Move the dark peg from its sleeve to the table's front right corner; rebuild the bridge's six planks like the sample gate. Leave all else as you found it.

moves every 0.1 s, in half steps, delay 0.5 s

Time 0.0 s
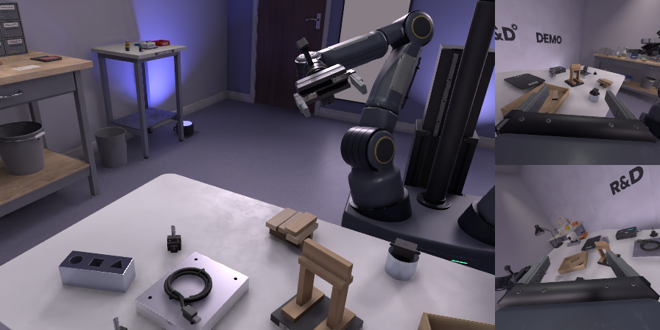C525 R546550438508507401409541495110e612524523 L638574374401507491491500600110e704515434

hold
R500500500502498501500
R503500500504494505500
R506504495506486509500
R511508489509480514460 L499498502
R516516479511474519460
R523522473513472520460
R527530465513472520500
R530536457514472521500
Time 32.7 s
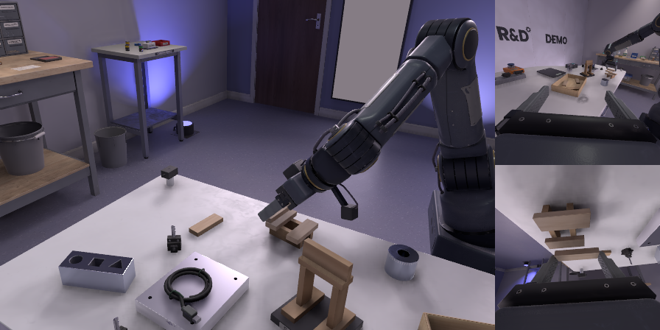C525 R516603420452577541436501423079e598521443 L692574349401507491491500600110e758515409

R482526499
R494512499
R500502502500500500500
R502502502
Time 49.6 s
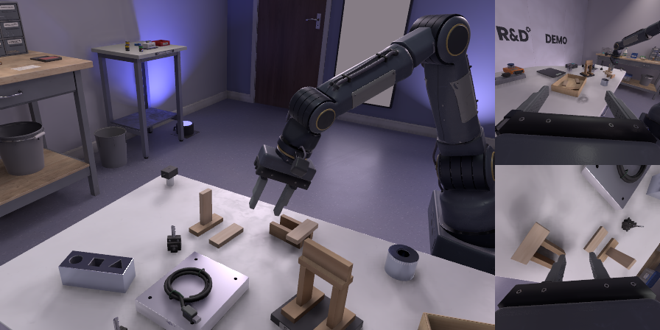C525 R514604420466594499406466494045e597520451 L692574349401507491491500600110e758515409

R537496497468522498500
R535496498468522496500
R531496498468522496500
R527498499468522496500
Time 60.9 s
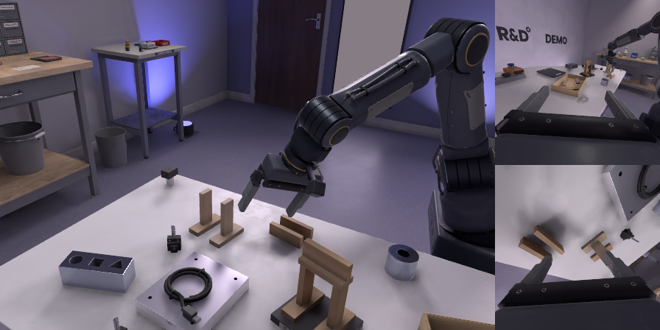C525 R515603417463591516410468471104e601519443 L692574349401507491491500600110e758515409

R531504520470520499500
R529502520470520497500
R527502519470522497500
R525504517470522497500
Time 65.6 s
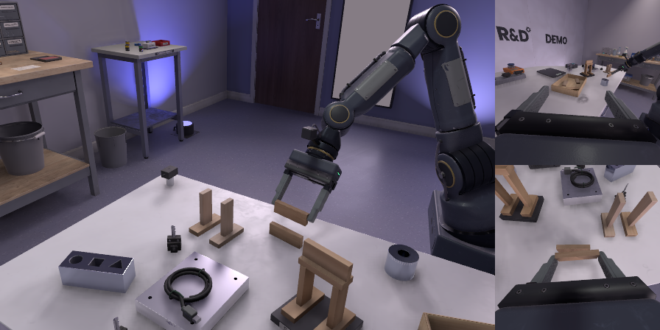C525 R526607424457573448419494558079e609518484 L692574349401507491491500600110e758515409

R492494501524460533500
R502498502535446543500
R502498502542436548500
R502498500543432553500
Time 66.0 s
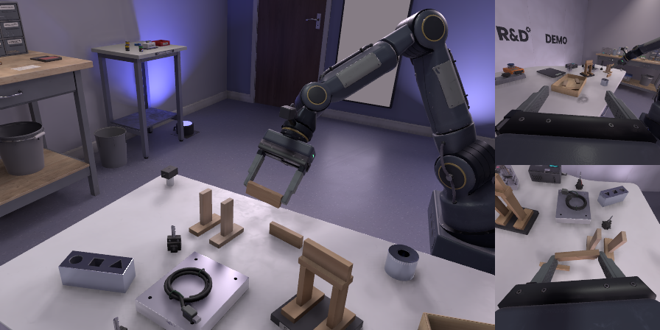C525 R511596423456571446414484549079e602521484 L692574349401507491491500600110e758515409

R502498500543430555500
R502498500543432553500
R502498500545430553500
R502498500543430553500
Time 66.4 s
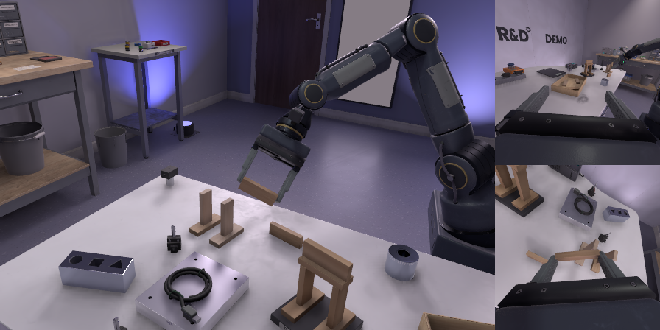C525 R509595423455571445412455515079e600524489 L692574349401507491491500600110e758515409

R502498502543430553500
R502498502543432553500
R502498500545430553500
R502500498543432553500
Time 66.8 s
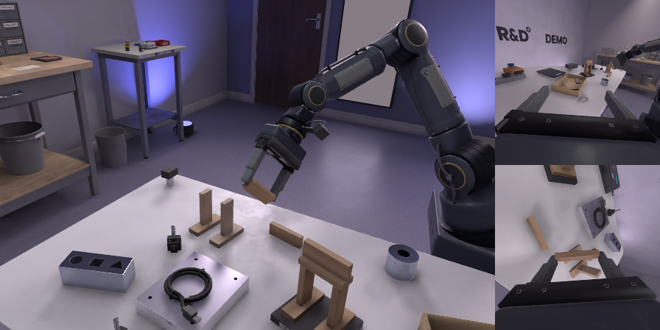C525 R509595423455571445443430456079e598528495 L692574349401507491491500600110e758515409

R502500500543432553500
R502498500536442545500
R498496500532450538500
R486490499520468526500
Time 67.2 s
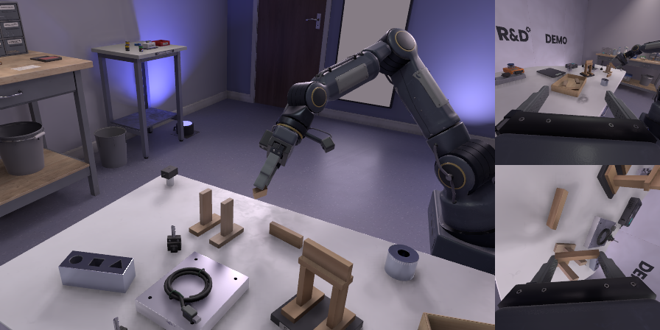C525 R509595423455571445503440420079e595534502 L692574349401507491491500600110e758515409

R472484499508484514500
R448476497504490509500
R430470495504488511500
R423474496506484513500
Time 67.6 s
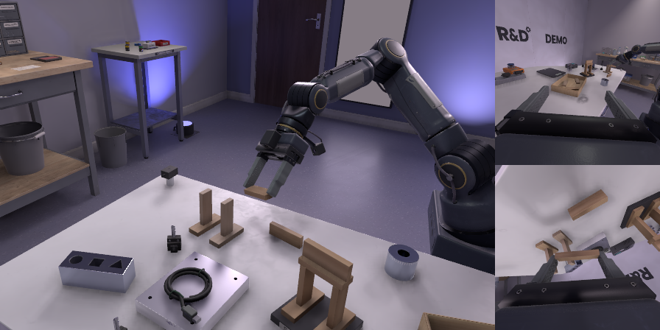C525 R509595423455571445557475422079e592541507 L692574349401507491491500600110e758515409

R429484497505482517500
R452500497505486515500
R474510499504490511500
R490510500503494507500
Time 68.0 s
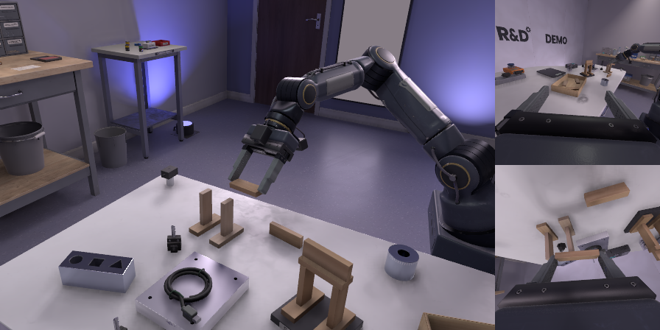C525 R501591422455570444570488429079e587546507 L692574349401507491491500600110e758515409

R498504500
R502502500
hold
hold
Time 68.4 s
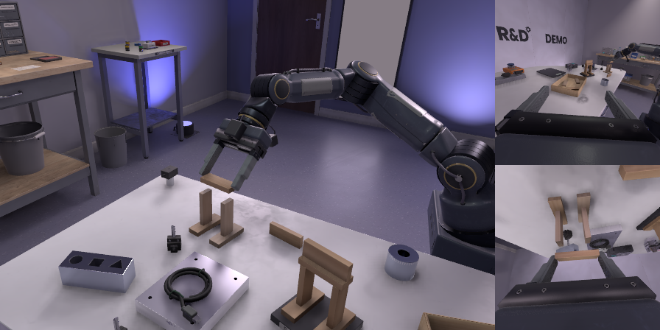C525 R487590421455568442578499438079e576555503 L692574349401507491491500600110e758515409

hold
R504502501
R504506501
R504510501498500500500
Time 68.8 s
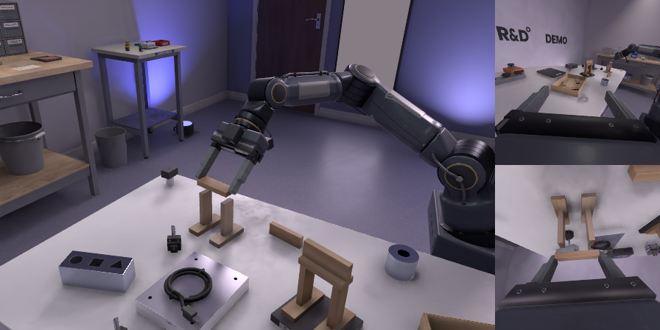C525 R486591421455567441579501439079e575557503 L692574349401507491491500600110e758515409

R504512501
R504512501e499512506
R502510500e497510504
R502506500e499506504
hold
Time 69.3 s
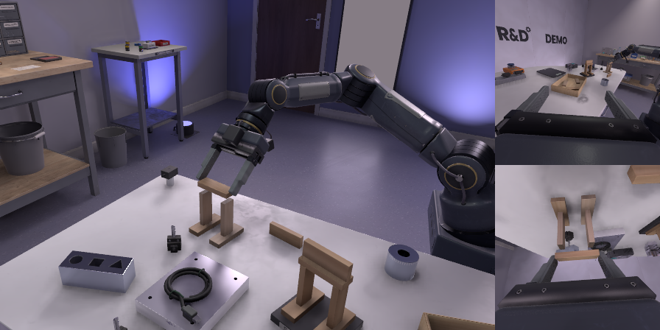C525 R487592421455567441579500439079e575557504 L692574349401507491491500600110e758515409

hold
hold
R502498500500500500518
hold
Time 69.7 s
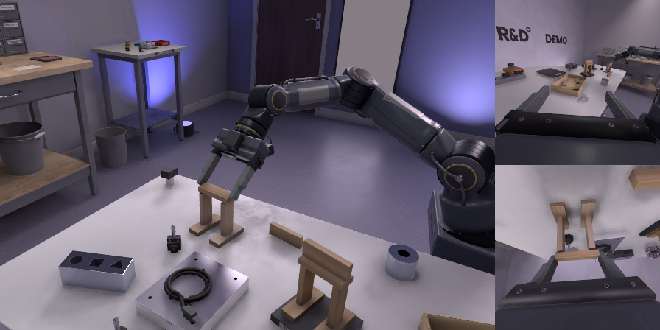C525 R487595421455567441579500439079e575559505 L692574349401507491491500600110e758515409

hold
hold
hold
hold
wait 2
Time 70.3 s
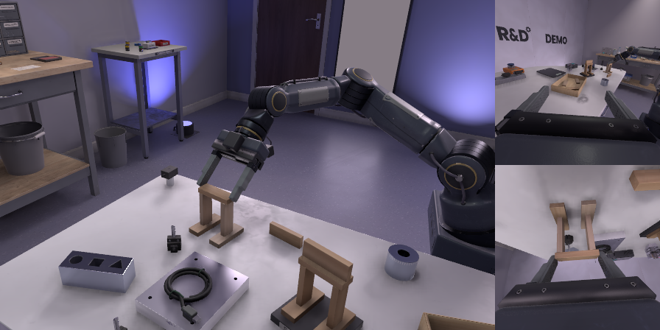C525 R487596421455567441579500439080e575559505 L692574349401507491491500600110e758515409

R505490505
R507482507
R512474510500502500500
R516474511499506496507
R530484505498512491500
R545502498495516485500
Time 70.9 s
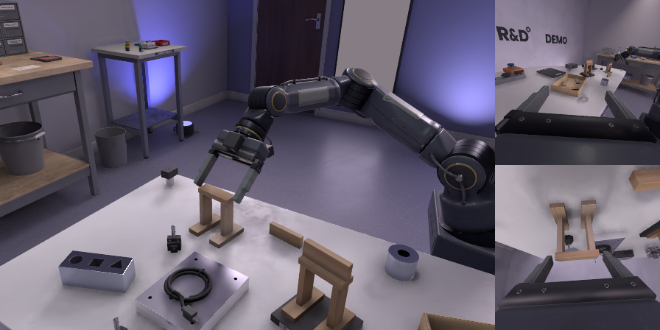C525 R487596421455567441579500439097e575559505 L692574349401507491491500600110e758515409

R565516491495518483500
R573526489495518483500
R567528490496516487500
R548520493496514489500
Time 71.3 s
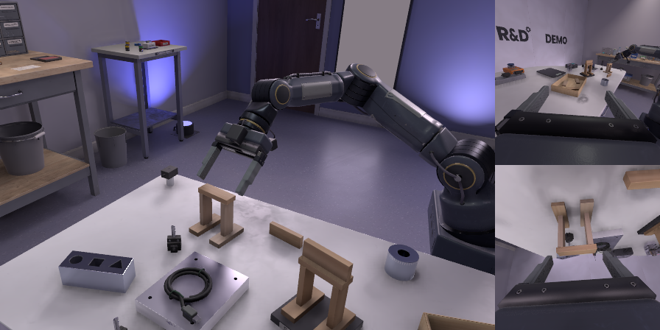C525 R489591423454567442578499438097e577556506 L692574349401507491491500600110e758515409

R527510497486524479500
R510502500473540469500
R502500500465556459500
R502498500460564452500
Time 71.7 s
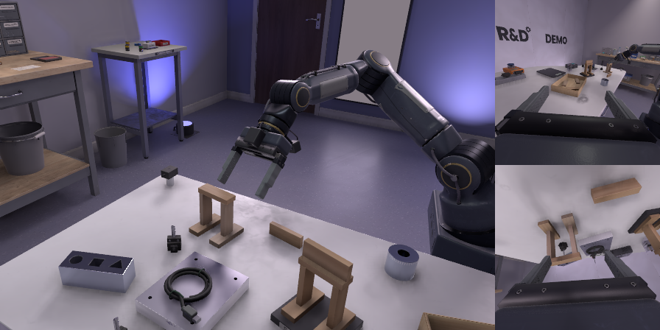C525 R501594422455570445569488428104e585547507 L692574349401507491491500600110e758515409

R502496500457568447500
R502498500457568447500
R500498500455570447500
R502498500456570449500
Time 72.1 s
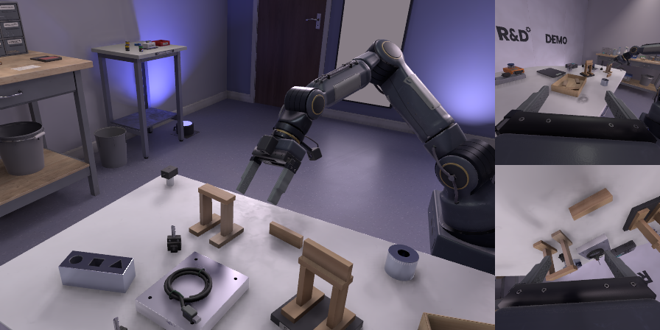C525 R507597421455571446550470419104e590541505 L692574349401507491491500600110e758515409

R502498500456570449500
R502498500457570447500
R500498502457570447500
R502498500457570447500
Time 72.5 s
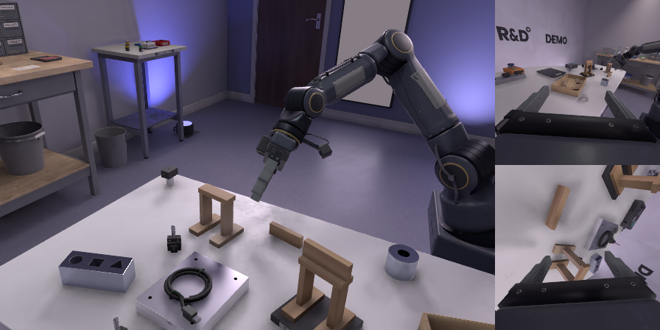C525 R507597421456572446491437423104e593534499 L692574349401507491491500600110e758515409

R502498500456570449500
R502498500456570449500
R502498502462562454500
R504500501468550462500
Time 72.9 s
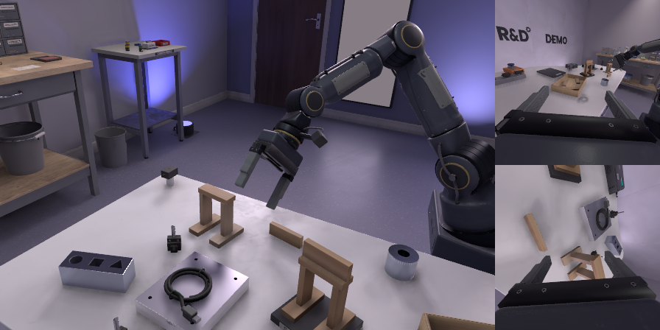C525 R507597421456572446435433465104e595528493 L692574349401507491491500600110e758515409

R514506499482532476500
R529514497492516488500
R550522493496512491500
R565530489496514489500
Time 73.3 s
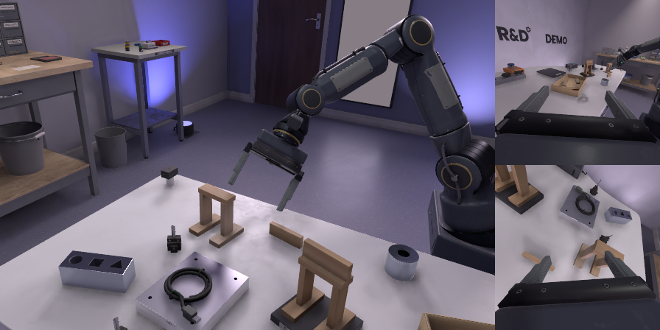C525 R507597421455572446411462524104e597524486 L692574349401507491491500600110e758515409

R567536488497516485500
R558536492497518483500
R538528495496514487500
R521520496498510491500
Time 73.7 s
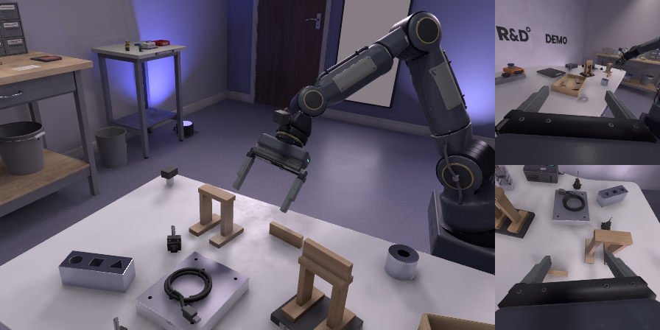C525 R510599420456572447415486552104e599522483 L692574349401507491491500600110e758515409

R509512498
R502504498500500498500
R500502502
R500500500
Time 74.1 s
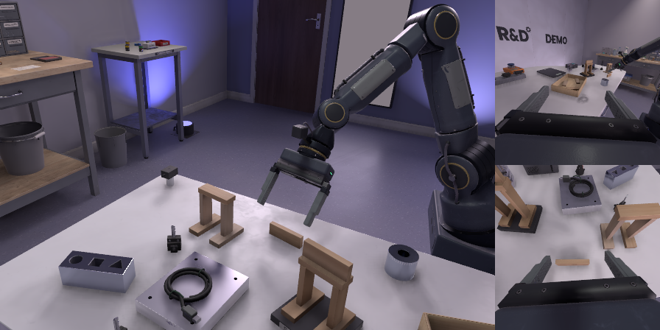C525 R523606418457575450421496562104e605518477 L692574349401507491491500600110e758515409

hold
hold
hold
R498504500
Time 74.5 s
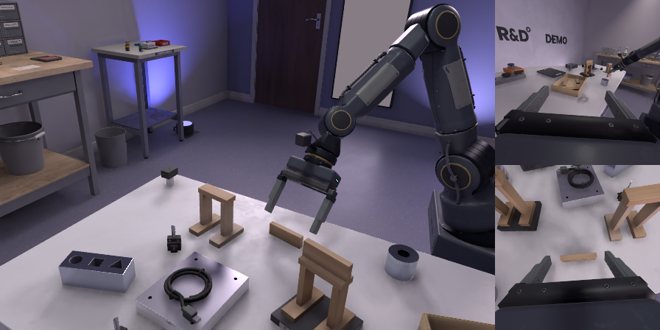C525 R526610417458576451424500565104e605518477 L692574349401507491491500600110e758515409

R496512497
R493520495
R491526492
R491528492498500500500
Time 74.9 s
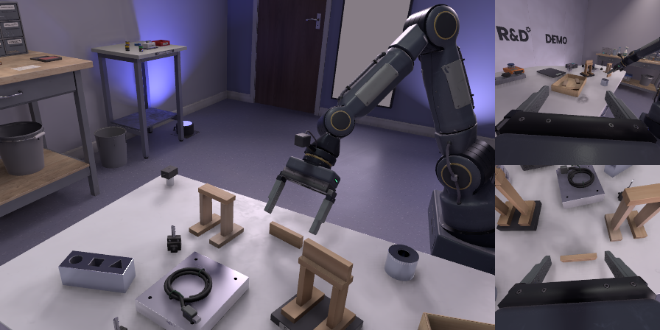C525 R526610417458577451424500565104e604518477 L692574349401507491491500600110e758515409

R495522495498500500469
R496514497
R498508498
hold
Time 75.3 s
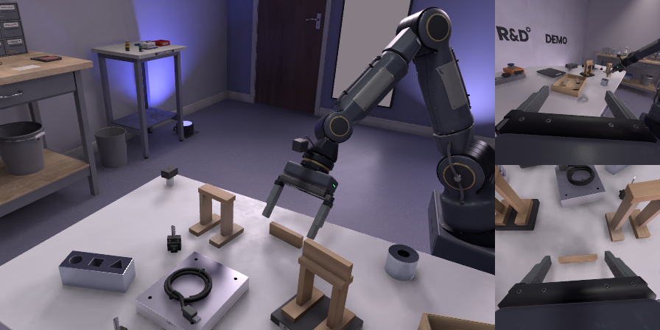C525 R524614416458577451424500565104e599521480 L692574349401507491491500600110e758515409

hold
hold
hold
hold
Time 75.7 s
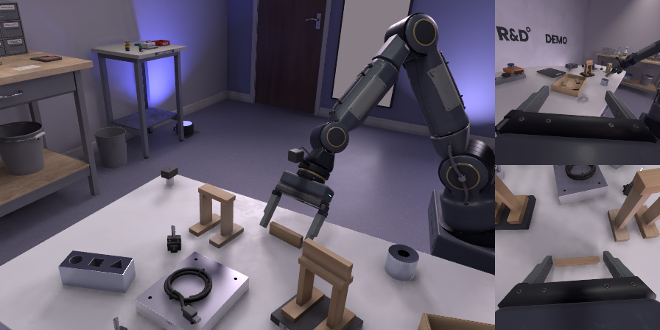C525 R523618415458576450424501565084e595523481 L692574349401507491491500600110e758515409

R502492500
R502486502
R499470506
R492456511
R476440518500498500500
R461432523500496500500
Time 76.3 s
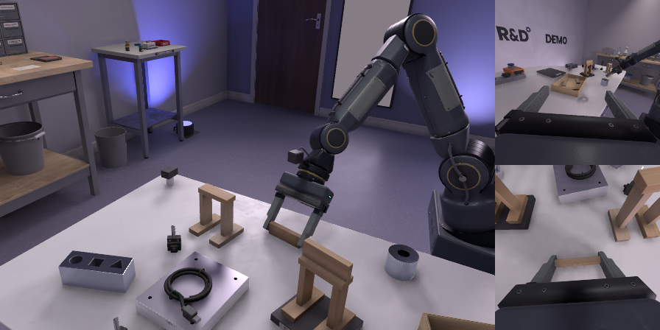C525 R523618415458576451424501565079e595523481 L692574349401507491491500600110e758515409

R443428524
R429430522500498500500
R420436516500498500500
R417442511500498500500
